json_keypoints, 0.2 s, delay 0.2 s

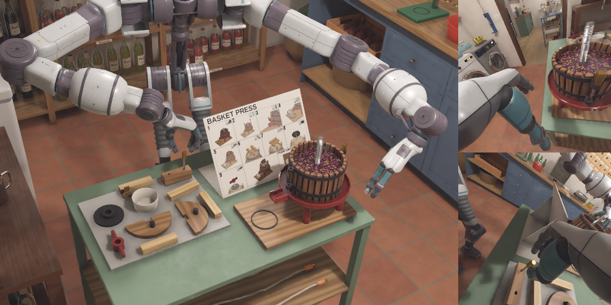R 467 -77 153, -1 0 -100, -13 99 0, 34, tips 21 31 153, 29 86 154, 5 85 154. L 802 531 182, -22 -16 -96, -66 75 3, 119, tips 21 14 152, 30 -130 154, 6 -130 154. Base. Camera 2112 -334 1449, -76 20 -62, 23 97 3
{"right": {"points": [467.8, -77.5, 273.2, 470.4, -104.1, 153.1, 463.4, -50.3, 153.3], "thumb": [21.5, 31.0, 153.0], "index": [29.5, 86.0, 154.0], "middle": [5.4, 85.3, 154.4]}, "left": {"points": [828.9, 549.6, 297.0, 756.5, 582.9, 183.5, 847.8, 478.2, 179.6], "thumb": [21.4, 13.6, 151.9], "index": [29.9, -129.7, 153.6], "middle": [5.8, -130.2, 154.5]}, "base": [0.0, 0.0, 0.000]}

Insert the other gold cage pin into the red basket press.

{"right": {"points": [469.4, -77.3, 252.9, 471.3, -98.0, 132.8, 465.8, -55.7, 133.0], "thumb": [21.5, 36.9, 153.0], "index": [29.4, 81.5, 154.0], "middle": [5.4, 77.2, 154.3]}, "left": {"points": [829.1, 549.7, 296.9, 756.7, 583.1, 183.5, 848.0, 478.3, 179.5], "thumb": [21.3, 13.5, 151.9], "index": [29.9, -129.6, 153.6], "middle": [5.8, -130.1, 154.5]}, "base": [0.0, -0.1, 0.000]}
